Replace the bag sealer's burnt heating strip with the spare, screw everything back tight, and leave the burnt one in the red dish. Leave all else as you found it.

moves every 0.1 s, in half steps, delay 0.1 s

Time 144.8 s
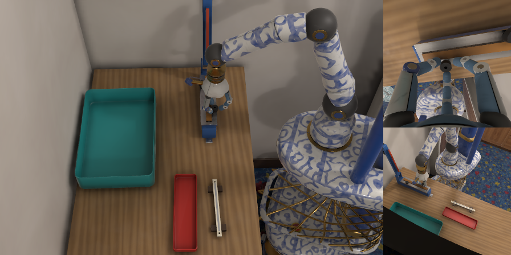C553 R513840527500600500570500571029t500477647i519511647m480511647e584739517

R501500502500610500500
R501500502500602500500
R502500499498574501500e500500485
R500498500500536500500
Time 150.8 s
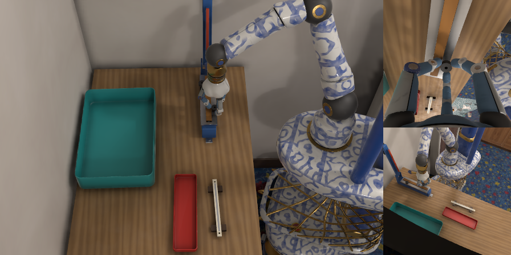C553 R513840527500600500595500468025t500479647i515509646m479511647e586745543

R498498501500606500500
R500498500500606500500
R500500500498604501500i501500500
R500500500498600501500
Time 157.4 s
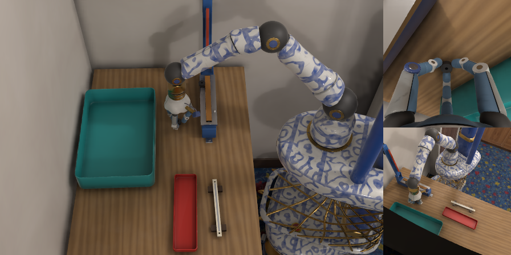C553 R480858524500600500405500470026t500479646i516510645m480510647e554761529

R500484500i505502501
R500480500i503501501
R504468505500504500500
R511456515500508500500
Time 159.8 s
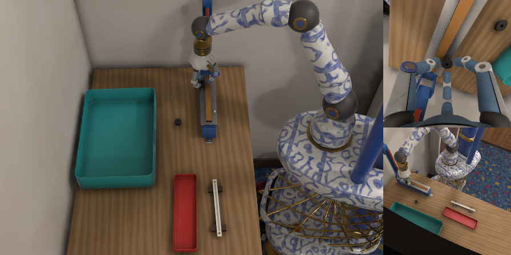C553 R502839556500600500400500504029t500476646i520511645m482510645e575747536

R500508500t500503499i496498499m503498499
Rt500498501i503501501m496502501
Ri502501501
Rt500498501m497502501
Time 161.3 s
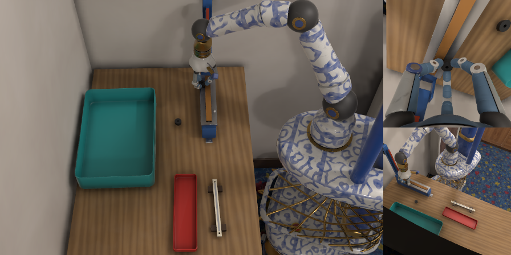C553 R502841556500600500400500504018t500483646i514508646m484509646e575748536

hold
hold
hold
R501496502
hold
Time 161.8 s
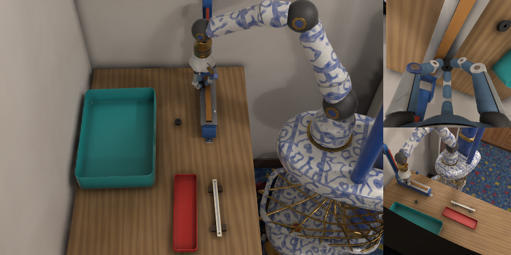C553 R502841556500600500400500505018t500483646i514508646m485509646e575748536

hold
R500496500502482499500
R500496500502460499500
R501496502500438500500
R501496502500420500500
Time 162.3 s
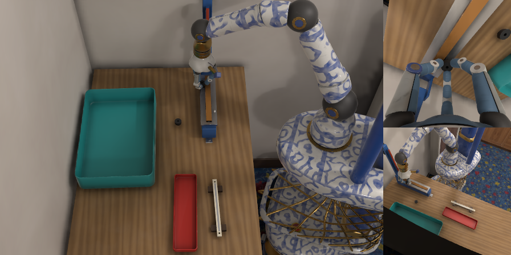C553 R502841556500600500401500486018t500483646i514508646m485509646e575748537

R500496500501402502500
R500496500501390502500
R500496500500384500500
R500496500502384499500
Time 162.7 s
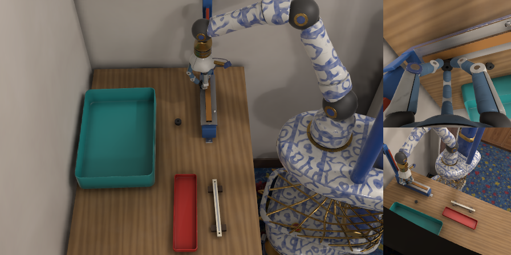C553 R502841556500600500427500431018t500483646i514508646m485509646e576748540

R500496500503382501500
R502496499501392502500e511510528
R500496500500430500500
hold
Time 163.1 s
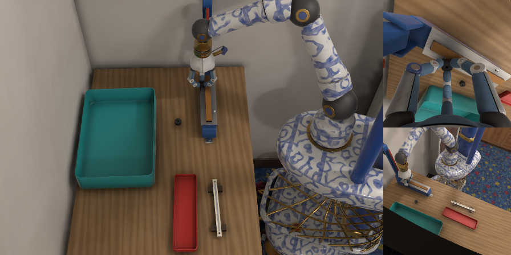C553 R502841556500600500500500400018t500483646i514508646m485509646e578750545

R502496499500496500500
Ri482492490m517489490
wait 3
R501496497
hold
R501494497
hold
hold
Rt500511495i487495493m514492492
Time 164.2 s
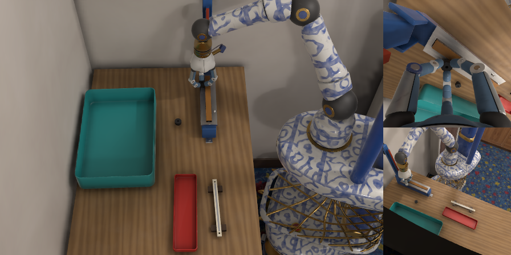C553 R502841556500600500512500401018t500483646i514507646m484509646e578751546

R499496498500504500500t500504499i495498498m505497498
R499496498500514500500t500499500i501500500m499500500
R499496498500530500500i501501500m499501500
R502496499500566500500t500499499i501501499m498501499
R502498499498600501500t500498499i501502499m498501499
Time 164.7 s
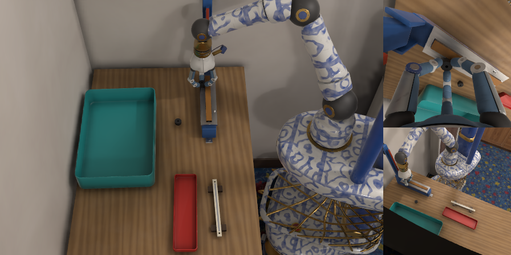C553 R502840556500600500506500400021t500481647i516508647m483509646e578750546

R500500500498618501500t500497500i502502500m497501500
R500500500500620500500
R500500500499620498500i502502500
R502500499497620499500t500499500i502502500
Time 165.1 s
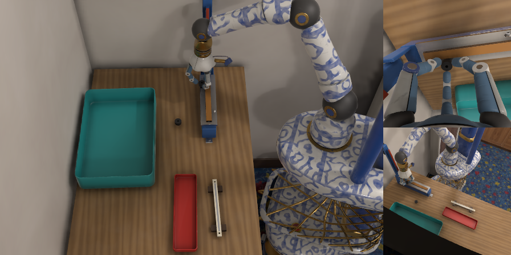C553 R502840556500600500431500428026t500478646i518510646m481510646e577748540

R500500500498622501500t500499500m499501500
R500500500500622500500m499501501
R500500500500620500500
R500498500500620500500
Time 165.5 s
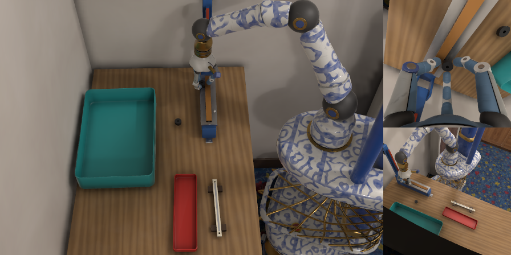C553 R502840556500600500400500507030t500477646i520511646m480511646e575747535

R500498500498620501500i501500501
R500500500498620501500
R501500502499620498500e494498487
R500500500499620498500
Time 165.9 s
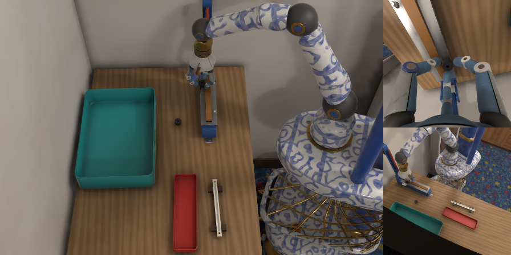C553 R502840556500600500441500581031t500477646i520512647m479512647e574747530

R500500500498622501500
R500500500500622500500
R502500499500620500500
R500500500500622500500
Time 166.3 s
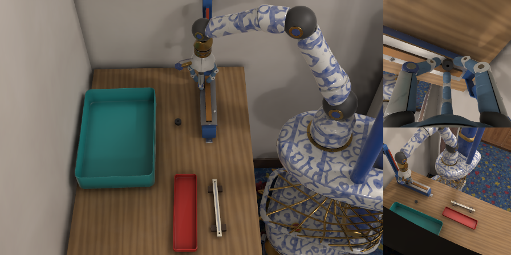C553 R502840556500600500524500597031t500477646i521512647m479512647e572746527

R500498500500620500500
R500500500498620501500
R500500500498622501500
R500500500500614500500
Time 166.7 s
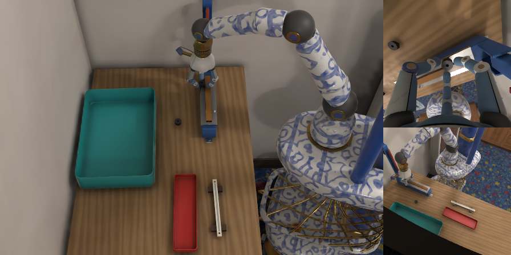C553 R502840556500600500590500544031t500477646i521512647m479512647e570747523

R499500498500572500500
hold
R501498502500504500500
hold
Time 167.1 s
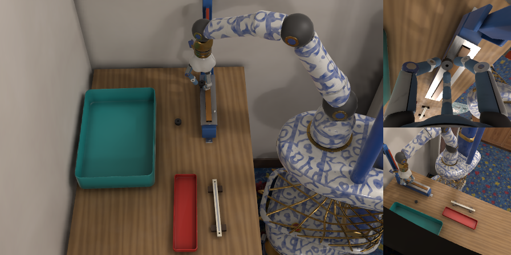C553 R502840556500600500600500492031t500477646i521512647m479512647e569747520

Rt500502500i497498500m503499500
Rt500505500i495497500m505498500
R499500503i495497499m505497499
Rt500505500i494497499m505497499
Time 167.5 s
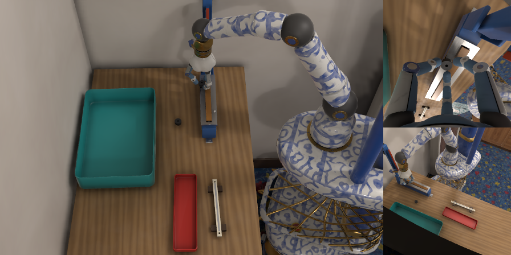C553 R502840556500600500600500491028t500478646i519511647m480511647e569747520

R498500501500498500500t500499500i495497500m505497500
R500500500500486500500t500503498i496498498m504498498
R500500500500468500500t500509496i489494494m511494494
R500500500500432500500t500514493i483490489m517490489
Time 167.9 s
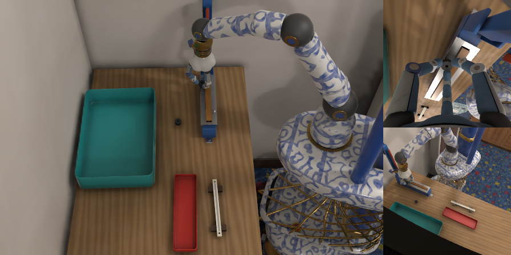C553 R502840556500600500600500495021t500481646i515509647m484509647e569747521

R500500500502400499500t500515494i482489489m519490489
R499500498502384499500
R501500497500378500500t500513494i484489490m517491490e512500525
R502500499500378500500t500508496i489492493m512494494
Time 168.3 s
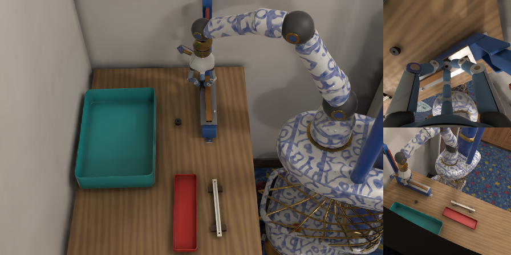C553 R502840556500600501583500555017t500484646i514509646m486508646e570747523

R502502499500378500500t500503498i494495496m506497497
R502504499500380500500i496497498m503499499
R501506497500378500500i496497498m503498498
R501506497502378499500t500501500i495496498m504498498
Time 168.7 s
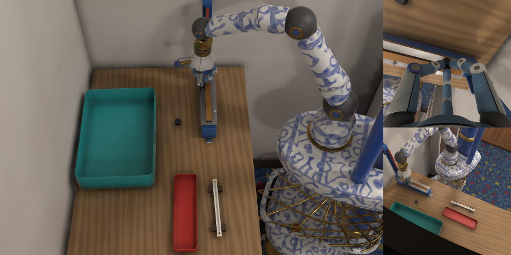C553 R502839557500600500512500599011t500487644i512507645m489506644e572747528

R501506497501378497500t500502500i493496497m505497498
R503506497499380498500t500503499i492495496m507496497
R504506498499380498500t500503499m508496496
R504506498500378500500t500504498i491493495m509495495
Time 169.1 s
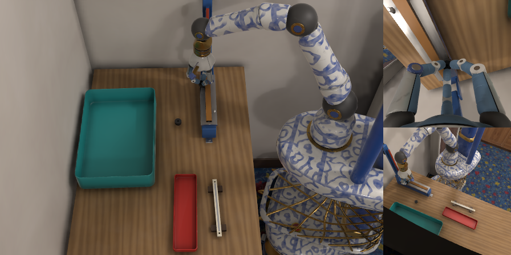C553 R502839556500600501440499580011t500487644i512508645m488507645e574747531

R504506498502378499500t500505498i490492494m510494494e508504527
R504506498501378497500t500506497i489492493m511493493
R502506499499378498500i488491493m512493493
R502506499499378498500t500507496i487490492m513492492
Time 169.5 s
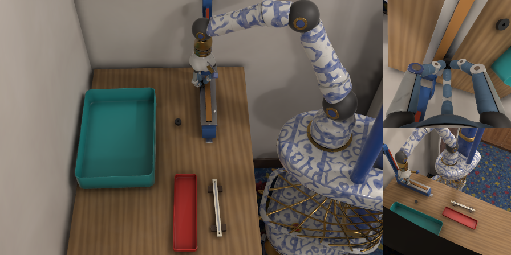C553 R502839556499600501400499505011t500488644i512509645m488507645e576747536

R502506499500378500500t500508496i486490491m514492491
R502508499502378499500m515492491
R502508499502378499500
R502508499501380497500
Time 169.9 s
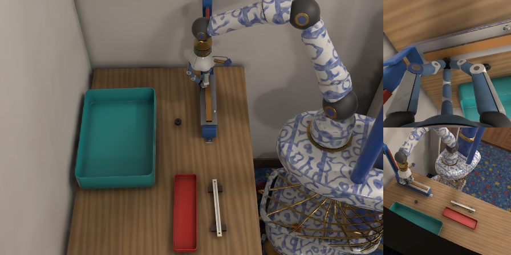C553 R502839556499600500441500420011t500487644i511508645m488506645e577748541

R503508501499388498500
R501508502500426500500
R501508502500472500500
hold
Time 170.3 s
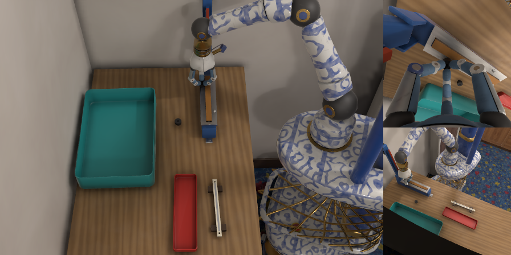C553 R502839556500600500510500401011t500487644i511508645m488506645e578750545

hold
R498500501500500500500
hold
hold
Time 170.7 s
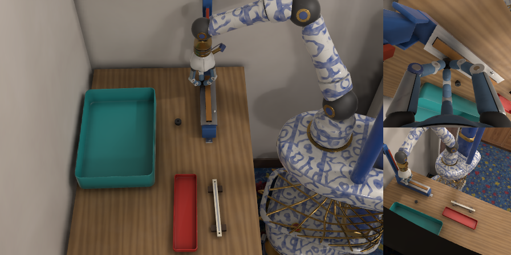C553 R502839556500600500513500401011t500487644i511508645m488506645e578750545

hold
R500500500500500500500
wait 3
R500504500500502500500m514493491
R501506502500504500500t500504498i491494495m508496495
R501508502498514501500t500496501i501500500m499501500
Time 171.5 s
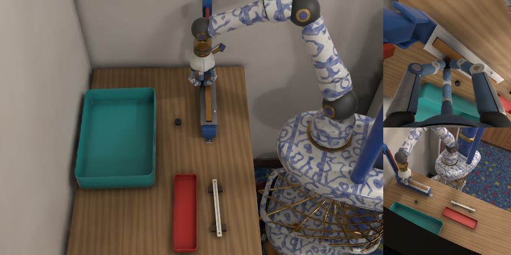C553 R502839556500600500513501401011t500487644i512508645m488506645e578750545

R501508502497532499500t500491502i507503502m493505502
R503508501499568498500t500490503i509504502m491506502
R502508499499602498500t500488504i510505503m491506503
R500502500500618500500t500494502
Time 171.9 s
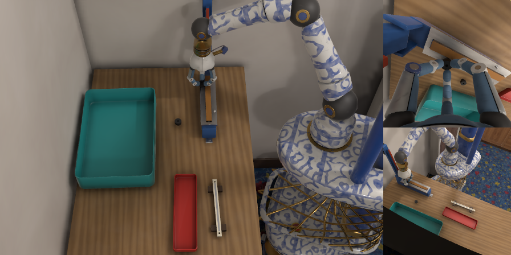C553 R502840556500600500488500401022t500481646i516509646m484510646e578750544

R500498500500620500500t500499500i501501500m499500500
R500500500500620500500t500502499
R500500500498622501500m501499499
R500498500498622501500i499499500
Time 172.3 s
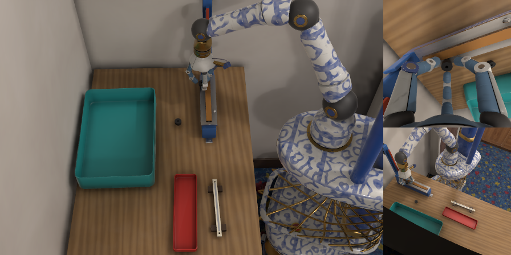C553 R502840556500600500417500444032t500476647i521512647m479512647e576748538

R502500499500622500500
R500500500499622498500
R500500500500620500500
R499500503498620501500
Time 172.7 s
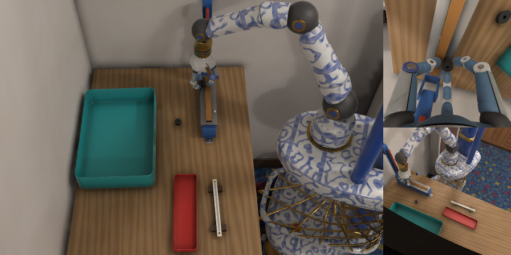C553 R502840556500600500404500528030t500477646i520511647m480511646e574747533

R500500500498620501500
R500500500500622500500
R500500500500622500500e496500486
R500500500500622500500
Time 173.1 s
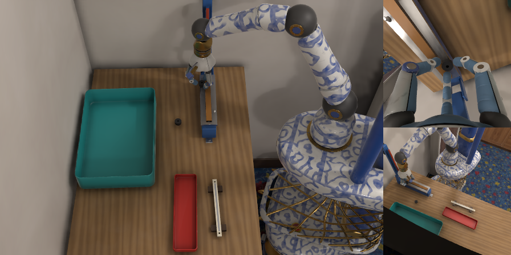C553 R502840556500600500460500591030t500477646i520511647m480511646e573747529

R501500502498622501500
R500500500498620501500
R500500500497620499500
R500500500499620498500
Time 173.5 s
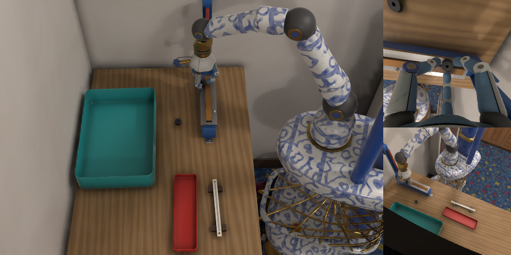C553 R502840556500600500544500590030t500477646i520511647m480511646e571747526

R500500500500620500500
R500498500500622500500
R500498500500614500500
R498500501500572500500
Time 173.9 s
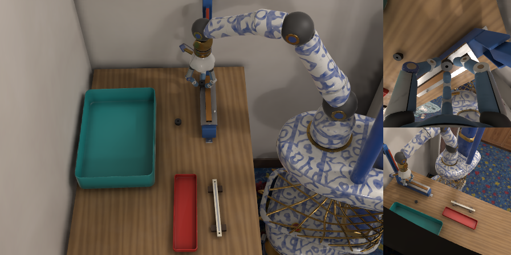C553 R502840556500600500597500524030t500477646i520511647m480511646e569747522

R500500500500528500500
hold
R500500500
hold
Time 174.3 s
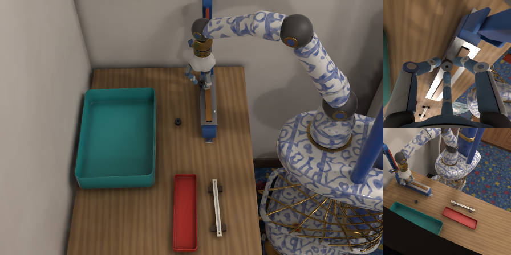C553 R502840556500600500600500491030t500477646i520511647m480511646e569747520

hold
R500502500
hold
R498502501
hold
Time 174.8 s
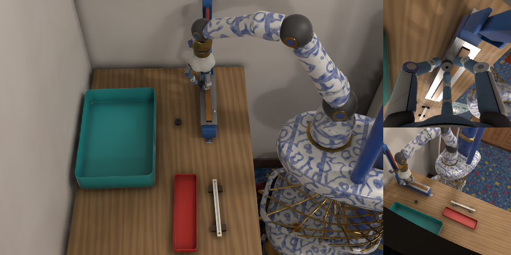C553 R502841556500600500600500492030t500477646i520511647m480511646e568748520

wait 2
Rt500505500i495498500m504498500
hold
R502500499t500505500i495497500m504498500
R502500499500498500500t500505500i498498500m501499500
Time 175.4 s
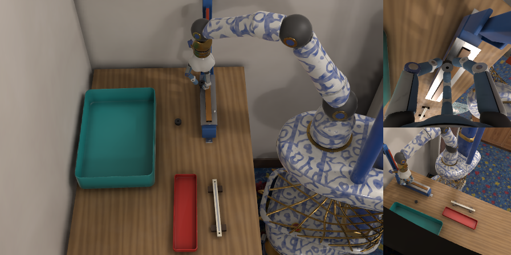C553 R502841557500600500600500492023t500481646i517510647m482510646e568748520

R500500500500486500500t500501500i498499499
R500500500500468500500t500505498i492496496m507496497
R502500499500434500500t500509495i486492492m513493493
R502500499502400499500t500513493i483490490m517491490
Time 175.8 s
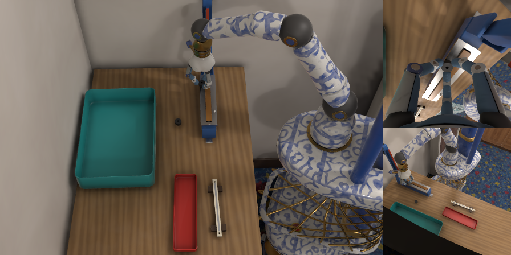C553 R502841557500600500600500499021t500482647i516509647m482509647e569748521

R502498499502382499500t500511494i485491492m515493492
R502498499500380500500t500512494i485491491m516493492
R502498499500380500500
R502498499500378500500
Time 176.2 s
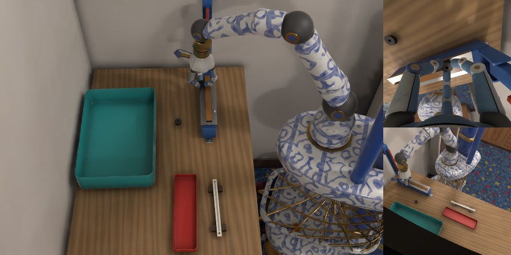C553 R502841556500600500570500572018t500483646i515508646m484508646e570747524

R503498501500378500500
R503498501500378500500e512498525
R503498501500378500500
R503498501500380500500
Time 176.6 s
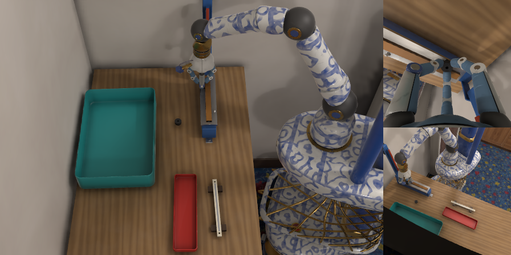C553 R502841556500600500489500599018t500483646i515508646m484509646e572747528

R503498501503378501500
R503498501501378502500
R503498501500378500500i484492491m515492492
R501498502502378499500
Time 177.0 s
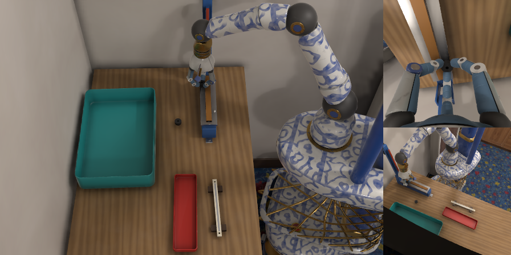C553 R502841556500600500417500556018t500484646i515508646m484509646e574747532

R501498502502378499500
R501498502500380500500
R501498502500380500500
R501498502501378502500e511506528
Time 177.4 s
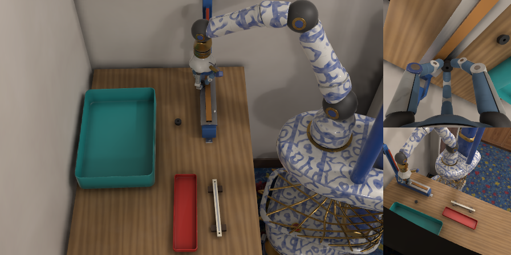C553 R502841556500600500404500472018t500484646i514508646m484509646e575748537

R500498500500378500500
R498498501502380499500
R498498501502380499500
R500498500501386502500
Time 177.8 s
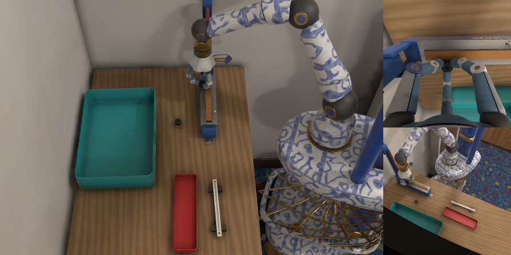C553 R502841556501600500459500409018t500484646i514508646m484509646e577749542

R499498498499428503500
R499498498500472500500
Rt500510495i487493493m514494493
Rt500511494i485492492m515493492
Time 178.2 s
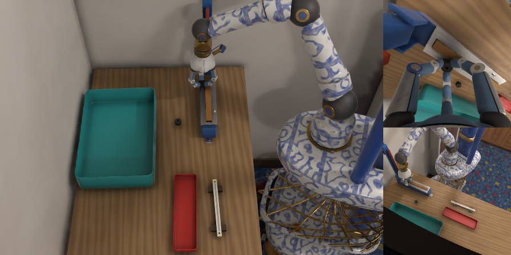C553 R502841556500600500512500401018t500484646i514508646m484509646e578750545

Rt500509496i488494494m512494494
Rt500503498i496498498m504498498
R499498498500504500500t500499500i501500500m499500500
R497498499500514500500t500499500i501501500m499501500
R500498500500532500500t500499500i501501500m499501500
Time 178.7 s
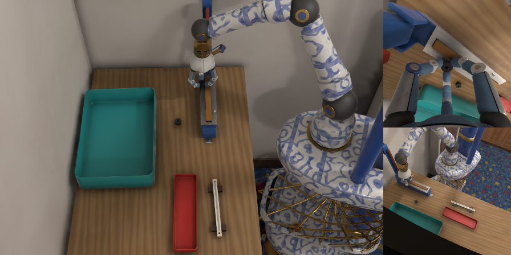C553 R502841556500600500511500401021t500482646i516509647m483509646e578750545

R500500500500568500500t500498500i501501500m498501500
R500500500498600501500m498501500
R500500500498618501500
R502498499500620500500t500499500i501501500
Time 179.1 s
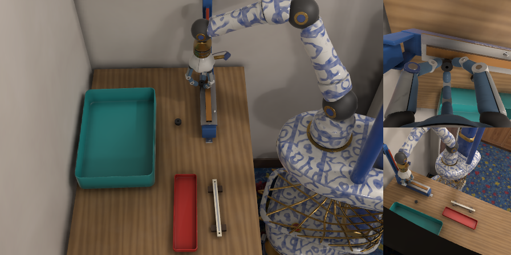C553 R502841556500600500468500405025t500480646i517509647m481510646e577749542

R502500499499620498500t500499500i502501500e494496481
R500500500500622500500t500499500
R500500500500622500500t500499500i501501500m500501500
R500498500498622501500
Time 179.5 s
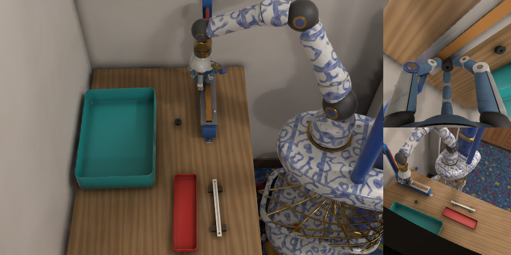C553 R502841556500600500403500474027t500478646i519510647m481510646e575748538

R500500500498620501500
R500500500500620500500
R500498500499620498500
R500498500498620501500
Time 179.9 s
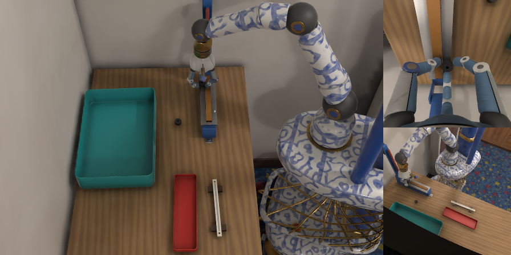C553 R502841556500600500418500557028t500478646i519511647m481511646e574747533

R501500502498622501500
R500500500500620500500
R499500503499622498500
R500500500500622500500
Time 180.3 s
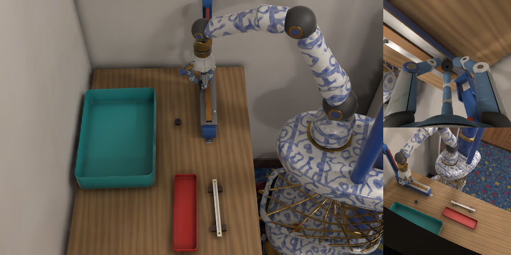C553 R502841556500600500491500600028t500478646i519511647m481511646e572747528

R500500500500622500500
R500498500500620500500e494500487
R500500500500622500500
R500500500500622500500
